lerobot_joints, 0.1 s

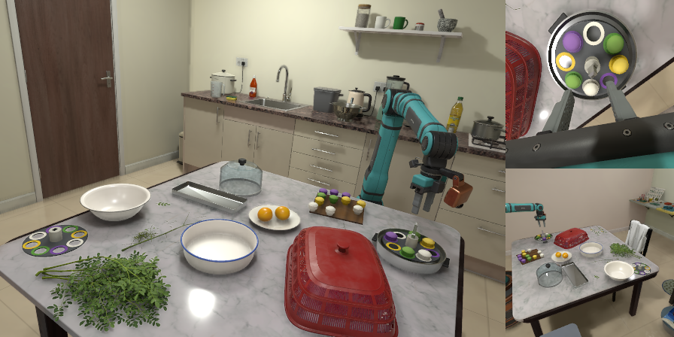R joints -44 4 97 0 79 -36, 513 445 191, 0 1 -100, -98 17 0, 48. Base. Camera 1602 875 654, -59 -73 -34, -79 60 9
{"j1.pos": -44.5, "j2.pos": 3.6, "j3.pos": 96.6, "j4.pos": 0.2, "j5.pos": 79.3, "j6.pos": -35.6, "grip.pos": 44, "forward.pos": 0.0, "left.pos": 0.0, "turn_left.pos": 0.0}

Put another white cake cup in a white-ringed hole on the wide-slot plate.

{"j1.pos": -41.8, "j2.pos": -1.9, "j3.pos": 102.2, "j4.pos": 0.1, "j5.pos": 79.3, "j6.pos": -26.7, "grip.pos": 44, "forward.pos": 0.0, "left.pos": 0.0, "turn_left.pos": 0.0}
